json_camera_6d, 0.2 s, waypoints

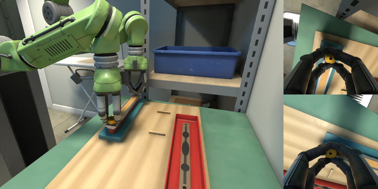R -86 69 443, 1 93 37, -11 -37 92, 0, tips 19 -3 143, 18 3 145, -18 2 145, -18 -3 145. L -23 -14 648, 0 93 36, 100 1 -4, 0, tips 20 0 144, 18 -6 148, -18 -2 145, -18 4 147. Base. Camera 297, -1 -93 -37
{"right": {"position": [-0.086, 0.069, 0.443], "rotation": [-0.994, 0.051, -0.099, -0.111, -0.369, 0.923], "gripper": 0.000, "thumb": [0.019, -0.003, 0.143], "index": [0.018, 0.003, 0.145], "middle": [-0.018, 0.002, 0.145], "ring": [-0.018, -0.003, 0.145]}, "left": {"position": [-0.023, -0.014, 0.648], "rotation": [0.043, -0.364, 0.931, 0.999, 0.015, -0.041], "gripper": 0.000, "thumb": [0.020, 0.000, 0.144], "index": [0.018, -0.006, 0.148], "middle": [-0.018, -0.002, 0.145], "ring": [-0.018, 0.004, 0.147]}, "base": [0.000, 0.000, 0.000]}

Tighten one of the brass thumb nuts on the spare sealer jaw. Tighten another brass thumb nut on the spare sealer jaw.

{"right": {"position": [-0.086, 0.067, 0.443], "rotation": [-0.704, -0.262, 0.660, 0.710, -0.268, 0.651], "gripper": 0.000, "thumb": [0.018, 0.012, 0.135], "index": [0.018, -0.024, 0.127], "middle": [-0.018, -0.024, 0.126], "ring": [-0.018, 0.023, 0.128]}, "left": {"position": [-0.024, -0.014, 0.649], "rotation": [0.800, -0.226, 0.556, 0.600, 0.287, -0.747], "gripper": 0.001, "thumb": [0.018, -0.016, 0.134], "index": [0.018, 0.027, 0.125], "middle": [-0.018, 0.025, 0.126], "ring": [-0.018, -0.027, 0.126]}, "base": [0.000, 0.000, 0.000]}
